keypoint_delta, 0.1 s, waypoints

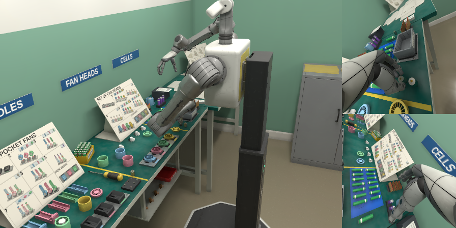R -39 575 2080, 0 100 0, -93 0 -38, 104, tips 9 -10 133, 25 112 135, 6 113 135, -11 113 131. L 34 832 1785, 0 100 0, 12 0 -99, 22, tips 15 -31 134, 25 -69 135, 7 -70 135, -11 -43 71. Base. Camera 863, -1 40 92, 100 4 0

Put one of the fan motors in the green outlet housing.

R500500500499500501500500499t500500500i500500500m500500500r500500500 L500503499501499497500499506t500499499i500499500m500500500r500500500 B500499500
